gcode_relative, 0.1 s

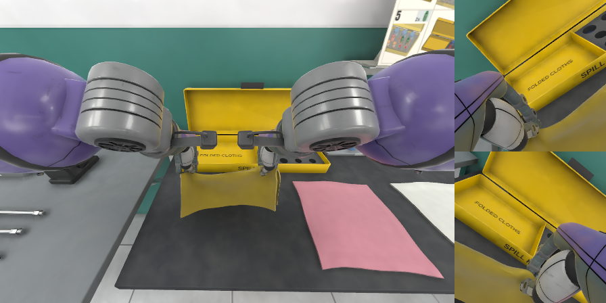R 451 -88 158, 2 0 -100, 100 0 2, 0, tips 18 44 121, 19 61 126, 5 59 125, -12 54 122. L 451 87 157, 2 0 -100, -100 0 -2, 0, tips 19 -51 120, 22 -58 126, 5 -52 124, -12 -49 122. Base. Head 0 38. Camera 197 0 414, 79 0 -62, 0 -100 0

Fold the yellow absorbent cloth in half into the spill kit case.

T1 G91 G1 X6.0 Y1.0 Z3.0 A0.0 B0.0 C0.0 S0.0
T2 G91 G1 X6.0 Y1.0 Z4.2
